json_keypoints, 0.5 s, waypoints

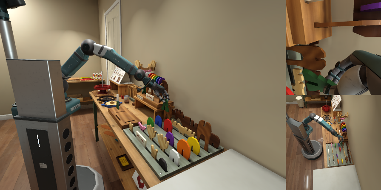R 89 -720 987, -48 -50 -72, 73 -69 0, 5, tips 15 35 124, 24 55 125, 7 55 125. Base. Camera -777 -670 1254, 96 11 -26, 12 -99 3
{"arm": {"points": [146.2, -660.4, 1073.5, 80.0, -711.9, 986.9, 97.8, -728.9, 986.7], "thumb": [15.4, 35.5, 124.0], "index": [23.9, 55.2, 125.3], "middle": [6.6, 55.0, 125.4]}, "base": [0.0, 0.0, 0.000]}

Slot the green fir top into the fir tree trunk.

{"arm": {"points": [150.2, -656.1, 1075.6, 85.6, -708.9, 988.7, 100.2, -722.6, 988.6], "thumb": [16.3, 45.1, 121.0], "index": [23.1, 51.7, 124.2], "middle": [5.7, 51.3, 123.3]}}
